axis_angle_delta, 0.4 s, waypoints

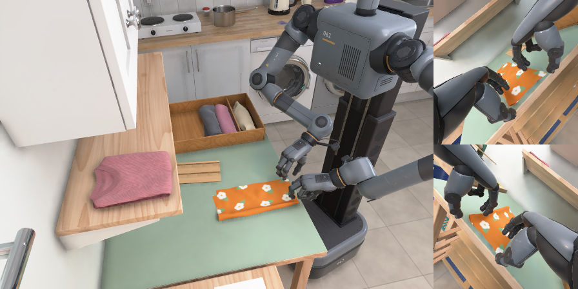R 361 85 860, 27 3 -96, 96 2 27, 46, tips 17 16 123, 26 78 125, 6 78 124, -13 40 66. L 390 192 860, 22 -17 -96, -79 54 -28, 46, tips 17 -16 124, 26 -78 125, 6 -78 124, -13 -40 66. Base. Camera 956 689 1699, -34 -69 -64, -88 47 -5

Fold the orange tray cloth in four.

right position: -0.1 0.2 -0.2; rotation: 0.56 -0.39 -0.74 0.2; gripper: 4.6; thumb: 0.0 0.0 0.0; index: 0.0 -0.1 0.0; middle: 0.0 0.0 0.0; ring: 0.0 0.0 0.0
left position: 0.0 0.0 -0.1; rotation: -0.61 -0.79 0.05 0.5; gripper: 4.5; thumb: 0.0 0.1 0.0; index: 0.0 0.0 0.0; middle: 0.0 0.0 0.0; ring: 0.0 0.0 -0.1
base: 0.0 0.0 0.0
